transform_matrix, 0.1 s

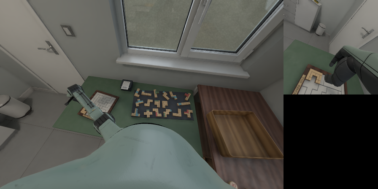R 469 646 193, 0 1 -100, 38 92 1, 19, tips 19 30 148, 20 83 150, 8 52 89, -14 48 80. Base. Camera 102 10 941, 57 7 -82, 13 -99 0
matrix: -0.923 0.384 0.003 0.469 0.384 0.923 0.012 0.646 0.002 0.012 -1.000 0.193; gripper: 0.019; thumb: 0.019 0.030 0.148; index: 0.020 0.083 0.150; middle: 0.008 0.052 0.089; ring: -0.014 0.048 0.080
base: 0.000 0.000 0.000

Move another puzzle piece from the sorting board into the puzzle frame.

matrix: -0.827 0.562 0.005 0.471 0.562 0.827 0.011 0.607 0.002 0.012 -1.000 0.186; thumb: 0.019 0.029 0.148; index: 0.019 0.082 0.150; middle: 0.008 0.053 0.089; ring: -0.014 0.048 0.079
